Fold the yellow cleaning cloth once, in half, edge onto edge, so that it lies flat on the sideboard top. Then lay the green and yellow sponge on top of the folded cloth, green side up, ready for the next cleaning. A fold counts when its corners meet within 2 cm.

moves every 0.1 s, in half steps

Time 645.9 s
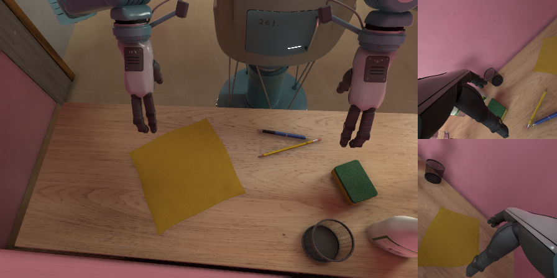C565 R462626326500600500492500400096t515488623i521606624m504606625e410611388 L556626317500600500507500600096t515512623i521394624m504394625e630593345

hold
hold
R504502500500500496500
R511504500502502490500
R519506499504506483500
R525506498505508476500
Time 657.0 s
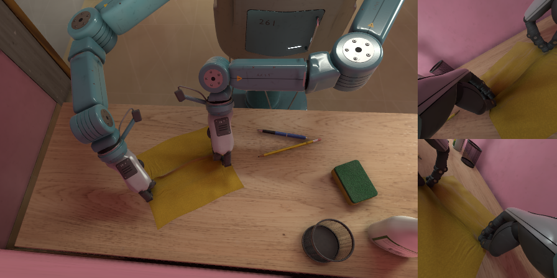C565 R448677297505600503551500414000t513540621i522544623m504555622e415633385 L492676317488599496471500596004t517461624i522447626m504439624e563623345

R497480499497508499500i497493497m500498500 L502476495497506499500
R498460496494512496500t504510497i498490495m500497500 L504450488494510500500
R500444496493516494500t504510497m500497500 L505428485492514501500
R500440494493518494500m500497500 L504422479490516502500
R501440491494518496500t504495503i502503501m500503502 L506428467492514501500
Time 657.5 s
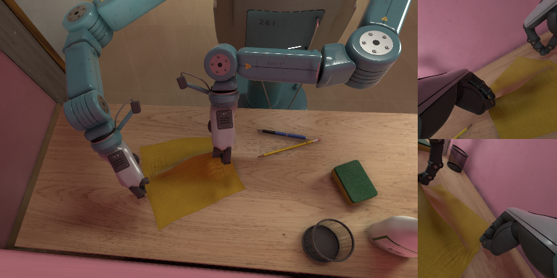C565 R448665296508600497539494408000t510541621i519544623m504553623e413630387 L493661313487599491482506598001t516459623i523447625m504441623e567617342

R500460494495512498500t505498503i502506502m500499502 L504456474494510500500
Rt505499503m500498502
Rt504502502m500496501 L500500500
Rt502504500
R500500500t502507498i500496499m500497499 L500500500
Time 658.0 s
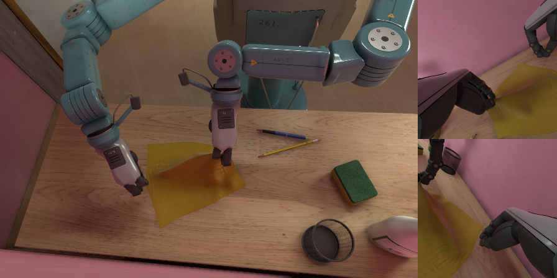C565 R448661295509599495536492407000t514541625i521551626m504551626e412628387 L493657311487599490485508598001t516459623i523447625m504440623e569614341

Rt502504499i500497499m500498499
R500500500m500499499
Ri500498499
Rt502503499
Ri500501500
Rt501503499
hold
hold
hold
hold
hold
hold
Ri501502500
hold
hold
Rt501503499
hold
hold
hold
hold
Rt501503499
hold
hold
Rt501504499i500502500
hold
hold
Rt501503499
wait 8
Ri501502500
hold
Ri501503500
Rt501497500i501509502m500506501
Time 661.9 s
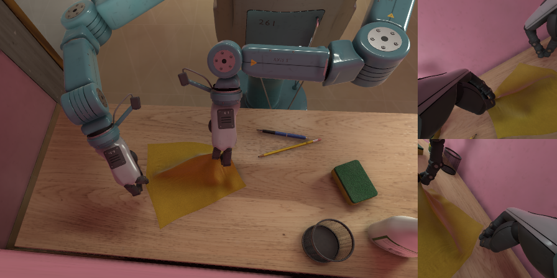C565 R448661295509599495536492407000t513540624i522548625m504550625e412628387 L493657311487599490485508598001t516459623i523447625m504440623e569614341

Rt500486500i501520502m500515501
Rt500479500i501522501m500518500
Rt500482500i500521500m500518500
Rt501490500i499512499
hold
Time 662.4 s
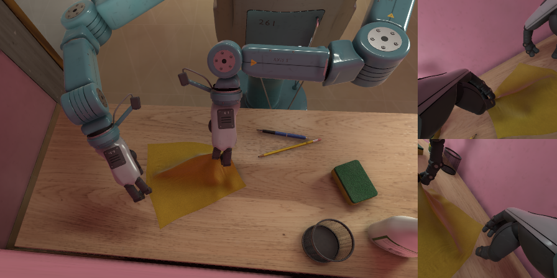C565 R448661295509599495536492407039t514519624i522574627m504572626e412628387 L493657311487599490485508598001t516459623i523447625m504440623e569614341

Ri499501499
hold
Rt500501500
R501502502t501501500i500499500
R505516507503498503500
R509530511507498506500
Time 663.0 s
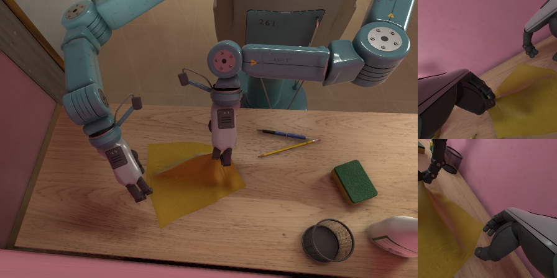C565 R448663296508600496537494407041t515519624i521574626m504574626e412628387 L493657311487599490485508598001t516459623i523447625m504440623e569614341

R512540512509498505500
R512544512509496505500
R509544511
R506544508503498503500
R502540506
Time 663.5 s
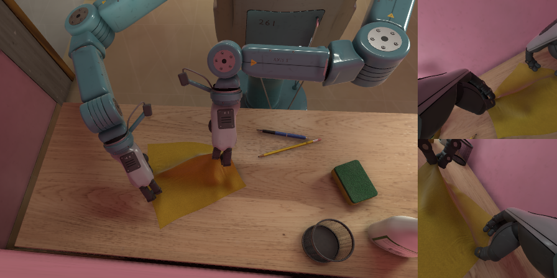C565 R451674299504600502539500408041t515519624i521574626m504574626e413631387 L493657311487599490485508598001t516459623i523447625m504440623e569614341

R501532502
R500518500
R501512502t500501500
Rm500501500
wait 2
Rt500505500i500494500m500496501
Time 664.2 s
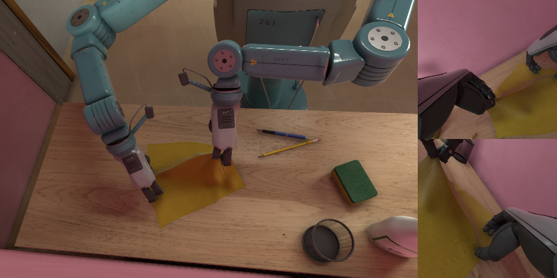C565 R451676299504600501539500408041t515519624i521574626m504574625e413632387 L493657311487599490485508598001t516459623i523447625m504440623e569614341

R500512500500500500500
Ri500493499m500496500
Rt500505500i500493500m500495500
Rm500495500
Rt500505500i500495500m500496500
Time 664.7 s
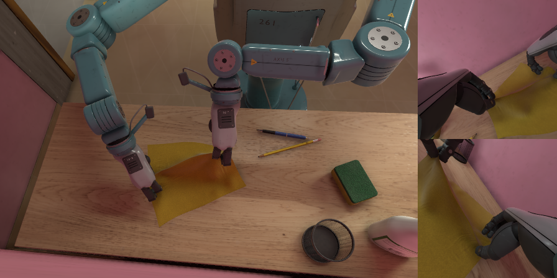C565 R451676299503600501539500408029t515522625i521564626m504567625e413632387 L493657311487599490485508598001t516459623i523447625m504440623e569614341

Rt500501500i500493500m500496501
Rm500496501
Ri500494500m500495500
Rt500501500i500493500m500495500
Ri500493499m500495500
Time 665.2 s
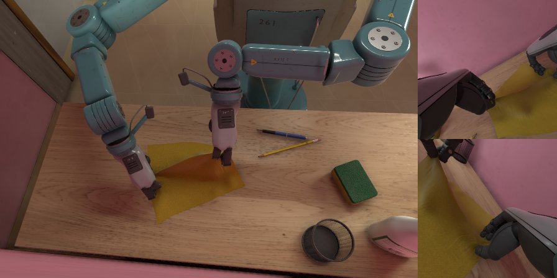C565 R451676299504600501539500408022t515521625i522556626m504560625e413632387 L493657311487599490485508598001t516459623i523447625m504440623e569614341

Ri500492499m500495500
Ri500493498m500495500
Rm500496500
Rm500496500
Rm500496501
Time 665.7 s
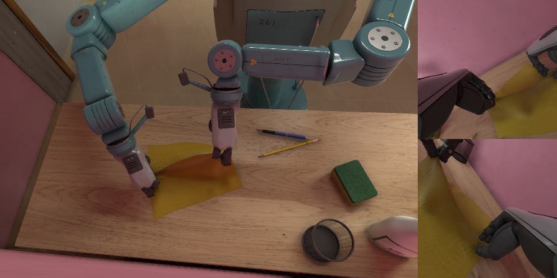C565 R451676299503600501539500408013t515522625i522547624m504552625e413632387 L493657311487599490485508598001t516459623i523447625m504440623e569614341

Rm500496501
Rm500496500
Rt501513498i499498499m500499499
Rt501521496i498493497m500498498
Rt502526493i498489495m500496497
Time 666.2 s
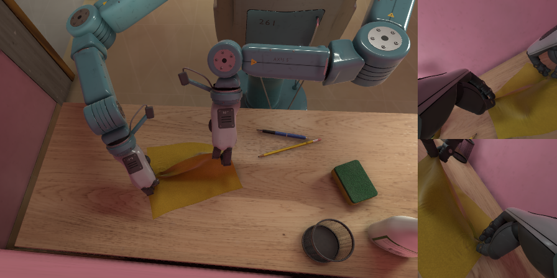C565 R451676299503600502539500408002t515529624i521545623m504547624e413633387 L493657311487599490485508598001t516459623i523447625m504440623e569614341

hold
Rm501495498
Ri498490495
Rt501520494m501495498
Rm500494498
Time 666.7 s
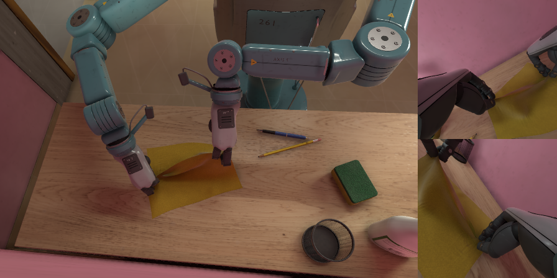C565 R451676299504600501539500408000t516530624i522544624m505546624e413633387 L493657311487599490485508598001t516459623i523447625m504440623e569614341

R501504502t501521494
R501494502
R498478501m501494497
R496458500t501521493
R493448499
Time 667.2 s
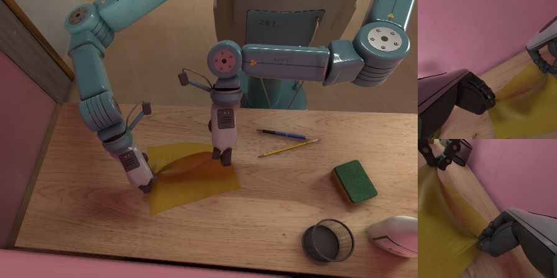C565 R450671299504600501539500408000t516531624i522545624m504546625e413631387 L493657311487599490485508598001t516459623i523447625m504440624e569614341

R490446498
R490448496
R490452496
R492466497
R497482499
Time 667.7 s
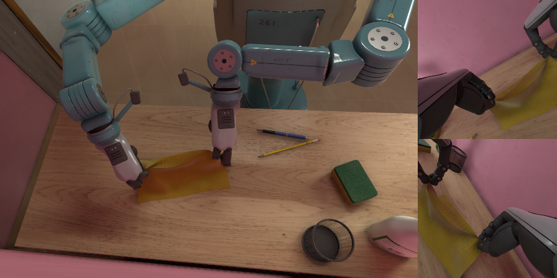C565 R448659298504600501539500408000t516531624i522545624m504546625e413627385 L493657311487599490485508598001t516459623i523447625m504440624e569614341

hold
R500500500
hold
R499498498 L501496497
R500484494497506497500 L504480488498504501500
R500466489493512494500 L504462474494508500500
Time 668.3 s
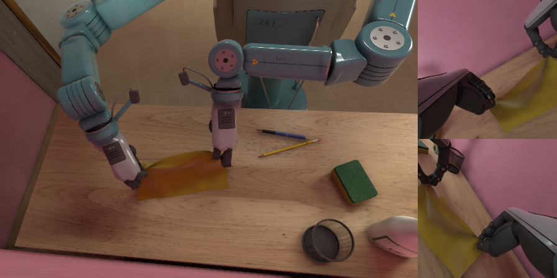C565 R448657297505600500536498407000t516531624i522545624m504546625e413627385 L493655309486598489486509599001t516459623i523447625m504440624e570613341

R501456482491516493500e497484499 L507452460492512501500
R503454475489518494500 L508452451492514501500
R502456469488518492500 L510458442492514501500
R502458464488518492500 L510466437492512501500m500502499
R503462460490520491500 L511472433492512501500
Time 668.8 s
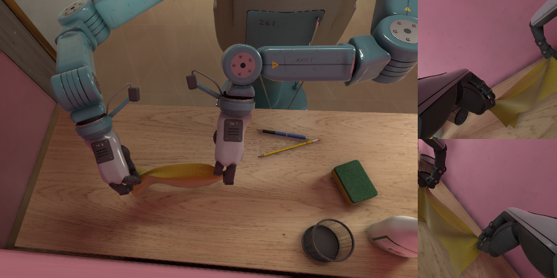C565 R449645289511599489520487403000t516531624i522545624m504546625e414624383 L495644295484597483498516599000t516459623i523447625m504440624e575608339

R504468457491518493500 L511480433492514501500e517490495
R505476459489516494500 L511484439492512501500
R502484464491514495500 L511486448494510500500
R501490478494508496500 L505492470
L502498488
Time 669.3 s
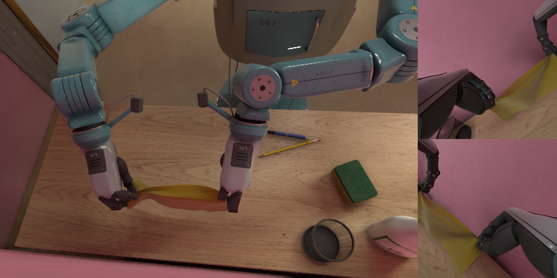C565 R449640281514597481508480402000t516531624i522545624m504546625e417624378 L498641282482596481506521598000t516459623i523447625m504441623e578607338

hold
hold
hold
hold
hold
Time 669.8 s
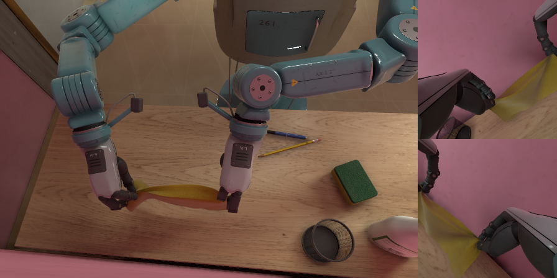C565 R449640281514597481509479403000t516531624i522545624m504546625e417624378 L498640282482596480506521598000t516459623i523447625m504441623e578607338

hold
hold
hold
hold
R498516516497502499500 L501516517496500502500
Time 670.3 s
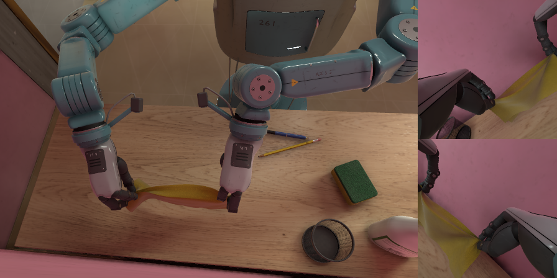C565 R449641281514597480508479403000t516531624i522545624m504546625e417624378 L498641282482596480506521598000t516459623i523447625m504441623e578607338

R497534534494502500500 L501534534492500501500
R494546548492500501500 L500546548491500499500
R496548552489498500500 L500550552491500499500
R496552554488500498500 L498552553489500500500e510520498
R498552553490500498500 L498552553489500500500e502524499
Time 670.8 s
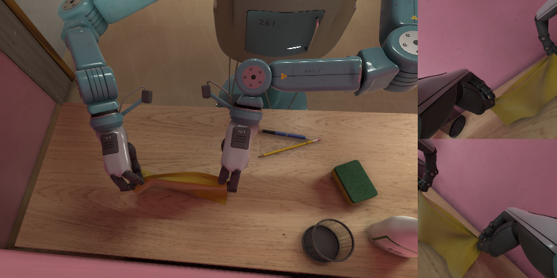C565 R448653293514595472508470405000t516531624i522545624m504546625e410627393 L498653295481594471506530595000t515459623i523447625m504441623e581613337

R498552553491500499500 L498552553490500498500e496544502
R498552553489500500500 L498554553491500499500e495566504
R498552553489500500500 L498552553491500499500e494568507
R499550555491500499500 L497548555491500499500e492566512
R498548557491500499500 L498548557488500498500e490572517
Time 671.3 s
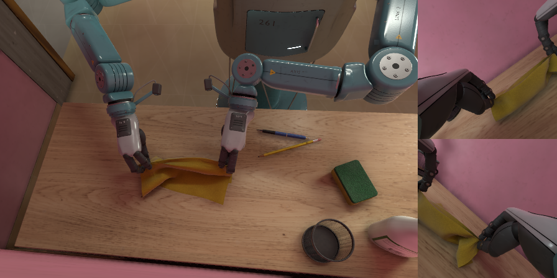C565 R448666307514592463508462408000t516531624i522545624m504546625e405624409 L497666308482591463506538592000t514457622i523448625m504441623e580627338

R498546557491500499500 L498546557489500500500e490576522
R498542553491500499500 L499542555491500499500e490570524
R499534544493498499500 L499534544493500499500e490556524
R501520528496498500500 L498520527e494532516
hold
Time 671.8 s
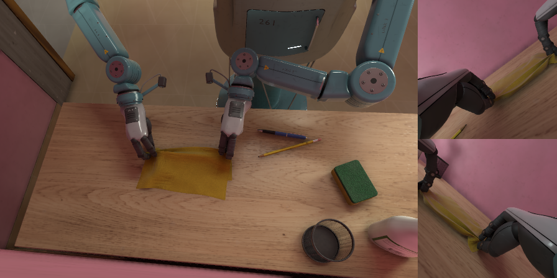C565 R448674317515589457508456411000t516531624i522545624m504546625e404618418 L497674319482589457506545589000t513456622i523448625m504442623e578643344

hold
L500500500500500500500
hold
hold
hold
R499492513502506499500 L500498506500504500500
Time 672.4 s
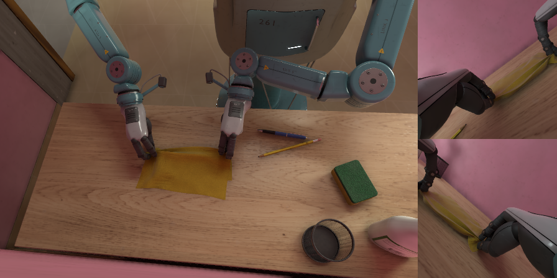C565 R448674317514589458508456410000t516531624i522545624m504546625e404618419 L497674319482589457506545589000t513456622i523448625m504442623e578643344

R501486528504510500500 L501494513500510500500e513512499
R500484537504512500500 L502492514500512500500e516516502
R501490539506512500500 L502496514500512500500e516516502
R499498539506512500500 L499498513500512500500
R499506539506512500500 L500504515500512500500
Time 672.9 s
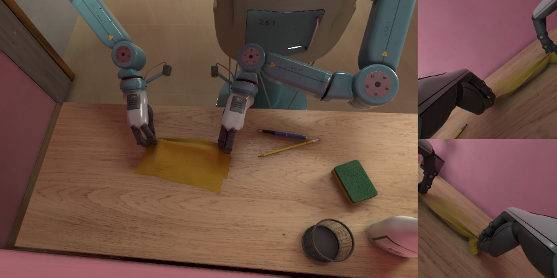C565 R448671326511591460499460408000t516531624i522545624m504546625e404611423 L497672323478589459515545588000t513456622i523448625m504442623e581646344

R500512537506512500500 L502508514500512500500
R501514534504512500500 L502508514500512500500e517516504
R500510522
R499504507502502499500
R500502500502500499500 L500500500
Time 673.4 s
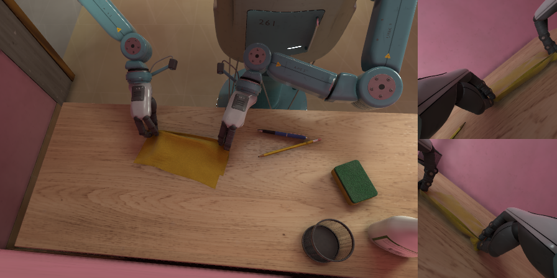C565 R448674333508592462492463407000t516531624i523545624m504546625e404608425 L497674325475589461521545587000t513456622i523448625m504442623e584648344

hold
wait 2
Rt501518494i497492496m500497497 Lt503491497i497509496m500499500
Rt500507498i499505501m500509500 Lt503504500i498497499m500493501
Rt499493500i501524503m500520501 Lt502519502i499483500m500487502
Rt499487501i500524502m500522501 Lt503525503i500479500m500486502
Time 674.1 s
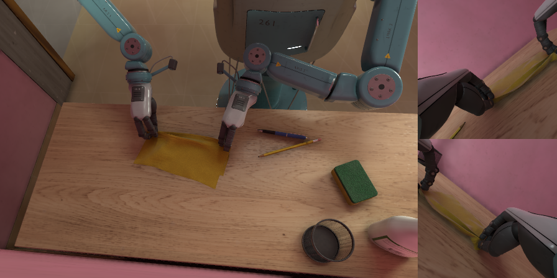C565 R448674333508592463492463407007t516533623i521553626m504555625e404608425 L497674325475589461521545587008t514462622i521443625m504435624e584648344

Ri499521500m500516500 Lt501520502i500482500
Ri499510499m500511500 Lt500510501
Li500497500
Rm500503500
Lt500503500
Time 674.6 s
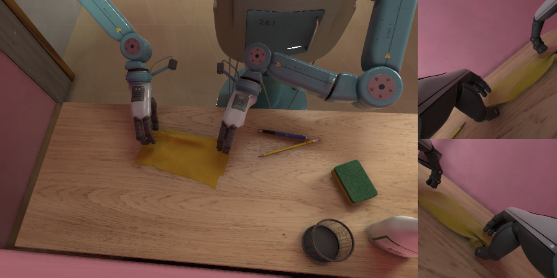C565 R448674333508592463492463407040t515519625i521574626m504574625e404608425 L497674325475589461521545587039t515479624i521425625m504426625e584648344

hold
Li500501500
hold
R499498503 L500500504t500504501
R496494506 L501498513
R490484508 L505486517
R483468505 L510470518
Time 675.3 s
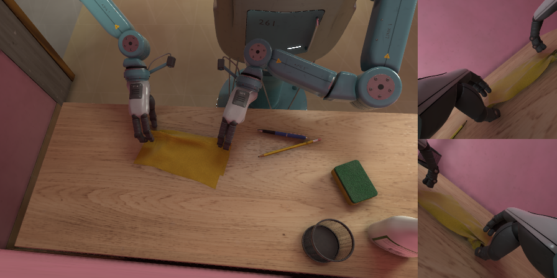C565 R446671334508592463492463407040t515519625i521574626m504574625e404606427 L498672328475589461521544587042t515483625i521426625m504426625e584648344

R476460495505498502500 L513458505504500498500t500499500
R475460482517492504500 L515454489511502495500
R477466471526488504500 L516458472520504491500e516466482
R480468463528488505500e501482465 L515464459528506488500
R484472461528488504500 L512472456530506488500
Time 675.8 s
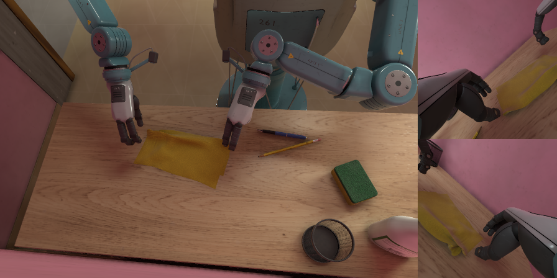C565 R440662328506598480500480402040t515519625i521574626m504574625e406598425 L502662323481595476526529592041t515482625i521426625m504426625e587641341

R487478464525488503500 L508480458528506488500
R491484469520488502500e496520458 L505486461524504490500
R489484468519490503500e505484450 L506490456526504489500
R486484460519492503500e516446441 L508488451528506490500
R492488464512494502500e518452449 L507490460523506493500
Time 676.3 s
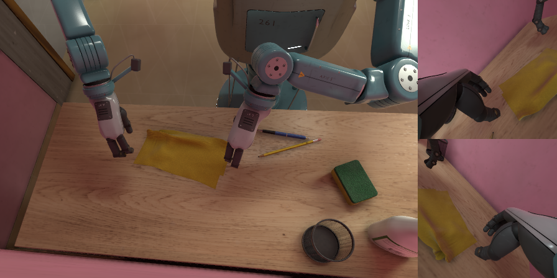C565 R437658320505600500509499400040t515519625i521574626m504574625e406596412 L504658312489599501532503595041t515482625i521426625m504426625e587635339

R499494481504496500500e510476476 L502494480511502495500
Re502494495
L501500502500500500500
L502502499
hold
